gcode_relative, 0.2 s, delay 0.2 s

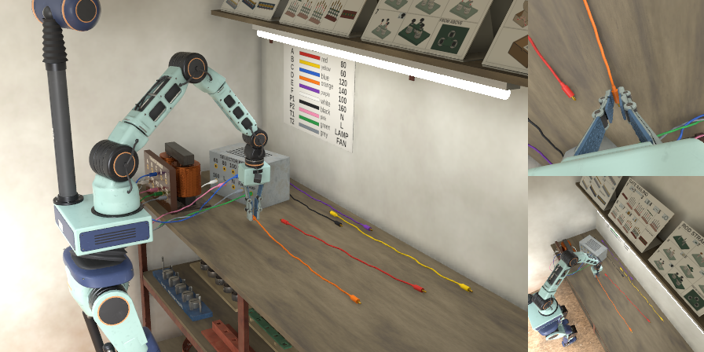R 539 138 46, 1 8 -100, -100 6 0, 12. Base. Camera -510 -1988 966, 43 84 -31, 89 -46 -1

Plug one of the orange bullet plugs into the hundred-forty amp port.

G91 G1 X4.5 Y31.0 Z22.2 A-0.3 B0.0 C-14.7 S0.3
